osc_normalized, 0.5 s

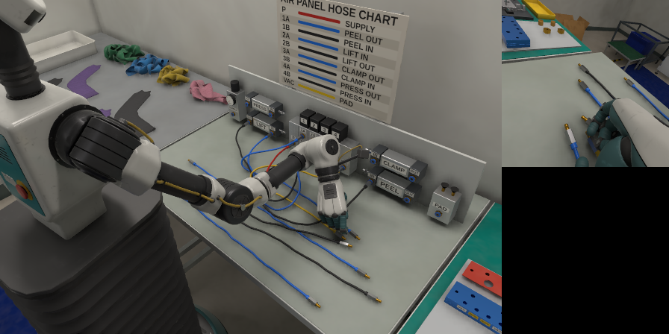R 447 -486 23, 13 -28 -95, -91 -42 0, 17, tips 17 25 106, 17 70 108, 6 43 74, -10 40 66, -22 39 60. Base. Camera -277 -758 854, 60 49 -63, 58 -81 -7

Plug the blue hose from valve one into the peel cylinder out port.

[-0.018, -0.118, -0.155, 0.147, 0.061, -0.035, 0.65, 0.000, 0.000, 0.000, 0.000, 0.000, 0.000, 0.000, 0.000, 0.000, 0.000, 0.000, 0.000, 0.000, 0.000, 0.000, 0.000, 0.000, 0.000]
